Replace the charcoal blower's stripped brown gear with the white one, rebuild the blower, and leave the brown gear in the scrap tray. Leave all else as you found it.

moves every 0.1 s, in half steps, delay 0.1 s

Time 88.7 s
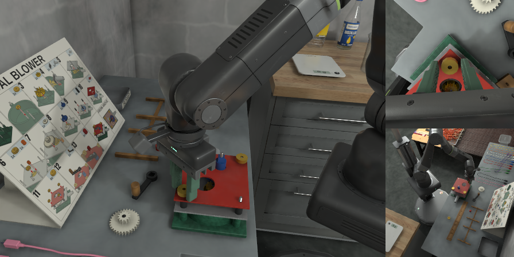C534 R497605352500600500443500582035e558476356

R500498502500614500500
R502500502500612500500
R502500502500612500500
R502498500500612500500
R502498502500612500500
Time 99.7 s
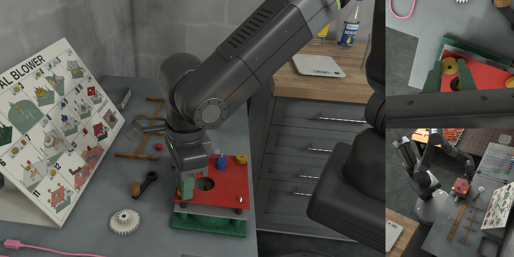C534 R497604352500600500458500591024e558476356

R500498498498384500500
R500498498498382500500
R500498498500382500500
R500498498498384500500
R502498498498384500500
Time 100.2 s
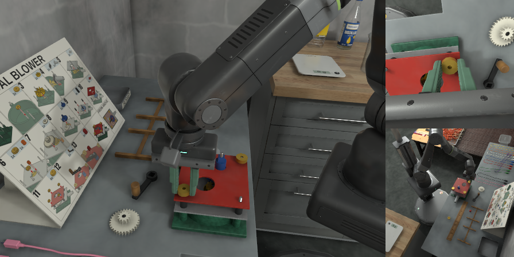C534 R497604352500600500400500505024e558476356

R502498498500384500500
R502498498500382500500
R502498498498382500500
R502496498498384498500
R502494500500392498500
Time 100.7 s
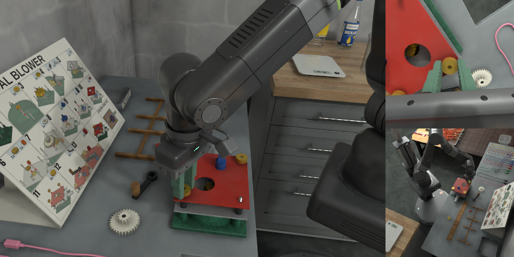C534 R497604352500600500450500413024e558476356

R502494500500432500500
R502496500498474500500
R502498500498496500500
hold
R502494502
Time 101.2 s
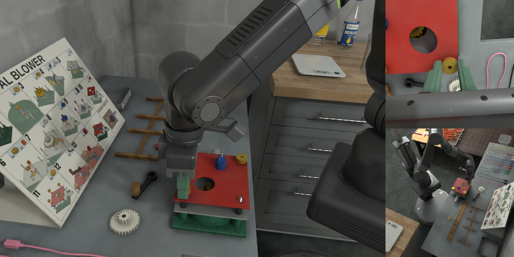C534 R497604352500600500489500401024e559476356

R503478508500506500500
R506462521500514500500
R512470559500528500500
R520488596500542500500
R524498616500554500500
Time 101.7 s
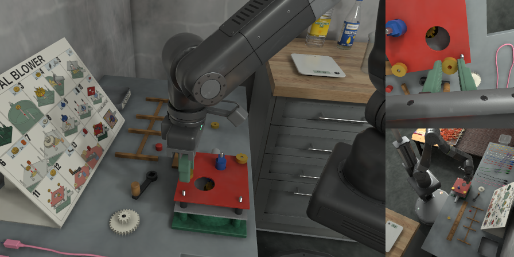C534 R499598361500600500474500403024e563473360

R526498619502562500500
R526498619502568500500
R524498618502572500500
R524500618502576500500
R524500618502578500500
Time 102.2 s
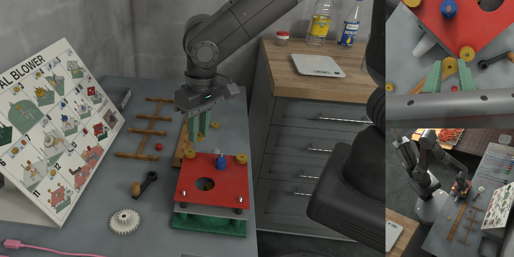C534 R505598392500600499423500436024e565471374

R524500616502580500500
R523500612502580500500
R525500611502580500500
R523500612502580500500
R523498612502580500500
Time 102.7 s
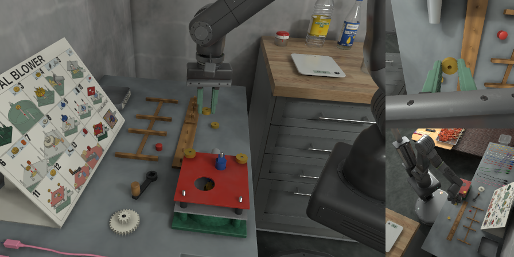C534 R512598423500600499400500506024e565472387

R523498614502578498500
R524500618502578500500
R524506616502576500500
R522530604500570500500
R517558588500566500500
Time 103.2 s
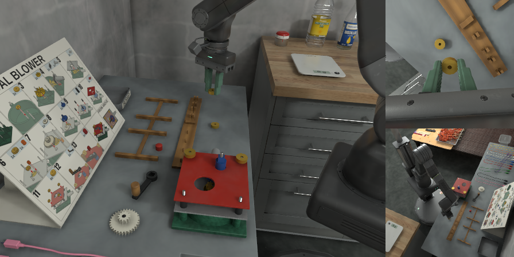C534 R518599454500600500429500570024e564476403

R511586553502558500500
R505598519502550500500
R502586502502536500500
R502562498502522500500
R502540498500510500500
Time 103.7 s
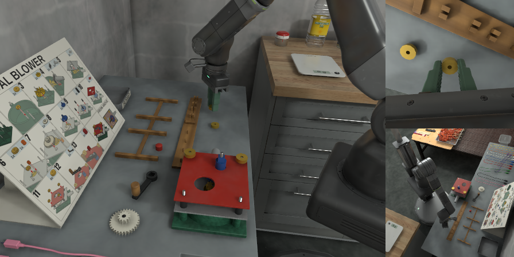C534 R520622464500600500467500594024e553488418

R502526498
R500514498
hold
hold
R500502498500500500511
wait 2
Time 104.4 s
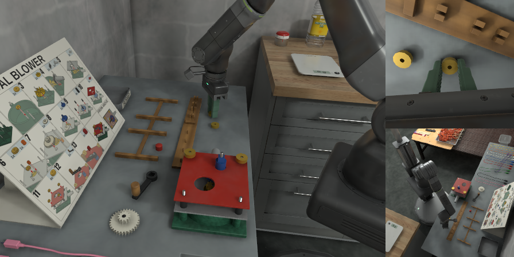C534 R520626463500600500470500595024e550492420

hold
hold
hold
R502486500500502500500
R502464500500504500500
